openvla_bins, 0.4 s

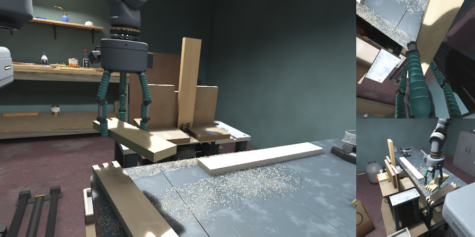R -133 22 511, -9 96 27, 30 28 -91, 84. Camera 265, 8 -96 -27

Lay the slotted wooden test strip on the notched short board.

137 178 103 125 166 139 102
